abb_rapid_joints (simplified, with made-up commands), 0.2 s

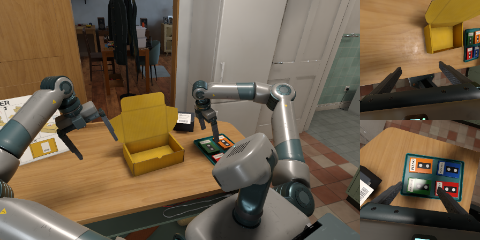R joints 126 39 -114 99 -73 102 -32, 584 -317 998, -3 -31 -95, -99 11 0, 119. L joints 116 47 -83 91 -56 100 -131, 570 231 1111, -2 -34 -94, -8 -94 34, 128. Torso joints 543. Base. Camera -177 358 1631, 73 -47 -49, -52 -85 5
T_ROB_R: MoveAbsJ [125.9,39.4,-114.1,99.1,-72.9,101.8,-31.6], v10, fine, tool0;
T_ROB_R: g_MoveTo 119.5;
T_ROB_L: MoveAbsJ [116.5,46.6,-83.3,90.7,-56.1,99.9,-130.7], v10, fine, tool0;
T_ROB_L: g_MoveTo 127.9;
Set_torso [543.1];
Set_base [0.0,0.0,0.0];

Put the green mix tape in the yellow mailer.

T_ROB_R: MoveAbsJ [122.1,40.9,-115.2,102.4,-76.3,98.3,-29.3], v200, fine, tool0;
